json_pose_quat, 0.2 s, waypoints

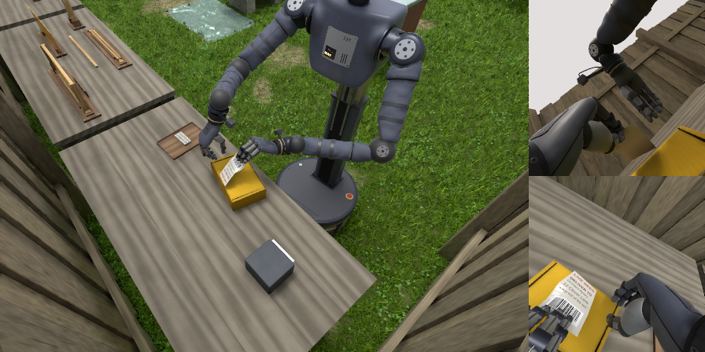R 620 -150 135, -22 19 -96, 91 -31 -28, 22, tips 15 28 124, 21 65 126, 4 65 126, -13 66 121, -27 68 109. L 588 -65 154, 83 -33 -46, -34 35 -87, 0, tips 15 -40 124, 20 -51 126, 4 -52 125, -12 -49 120, -28 -49 109. Base. Camera 1095 489 1005, -46 -40 -79, -66 75 1
{"right": {"position": [0.620, -0.150, 0.135], "rotation": [0.145, -0.809, -0.569, 0.036], "gripper": 0.022, "thumb": [0.015, 0.028, 0.124], "index": [0.021, 0.065, 0.126], "middle": [0.004, 0.065, 0.126], "ring": [-0.013, 0.066, 0.121], "little": [-0.027, 0.068, 0.109]}, "left": {"position": [0.588, -0.065, 0.154], "rotation": [0.336, -0.404, 0.751, -0.399], "gripper": 0.000, "thumb": [0.015, -0.040, 0.124], "index": [0.020, -0.051, 0.126], "middle": [0.004, -0.052, 0.125], "ring": [-0.012, -0.049, 0.120], "little": [-0.028, -0.049, 0.109]}, "base": [0.000, 0.000, 0.000]}

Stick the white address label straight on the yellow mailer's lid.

{"right": {"position": [0.621, -0.122, 0.125], "index": [0.021, 0.065, 0.125], "middle": [0.004, 0.065, 0.125], "ring": [-0.013, 0.067, 0.121], "little": [-0.028, 0.068, 0.109]}, "left": {"position": [0.581, -0.064, 0.134], "rotation": [0.289, -0.467, 0.714, -0.435], "thumb": [0.016, -0.051, 0.120], "index": [0.020, -0.042, 0.123], "middle": [0.004, -0.048, 0.123], "ring": [-0.012, -0.048, 0.121]}}
